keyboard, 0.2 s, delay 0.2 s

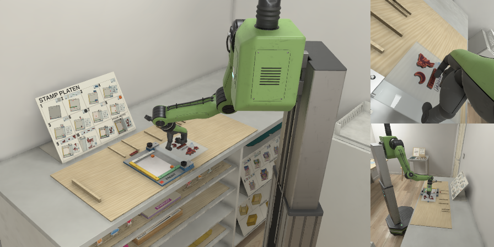R -23 1025 1617, 2 100 -5, 68 2 73, 37, tips 15 11 113, 15 82 114, 7 43 74, -10 40 66. Base. Camera 1067, 1 49 87, 100 -2 0

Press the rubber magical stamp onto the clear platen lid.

> f2
